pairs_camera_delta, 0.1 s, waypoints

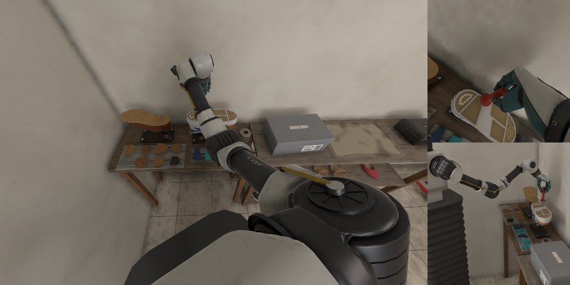R -68 -238 761, 0 62 79, -12 -78 61, 9, tips 16 35 124, 21 61 126, 3 58 125, -12 54 122, -27 56 109. Base. Head -30 52. Camera 754, 0 -62 -79

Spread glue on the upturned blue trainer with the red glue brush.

position x=-12 y=+0 z=+4 rotation rx=+0.2 ry=+0.5 rz=+0.5 grip=-9 thumb thumb_x=+3 thumb_y=+23 thumb_z=-9 index index_x=-1 index_y=-18 index_z=-7 middle middle_x=+1 middle_y=-9 middle_z=-4 ring ring_x=+0 ring_y=+0 ring_z=+0 little little_x=+0 little_y=+0 little_z=+0 | base forward=+0 left=+0 turn_left=+0.0 | head pan=+1.0 tilt=-0.2
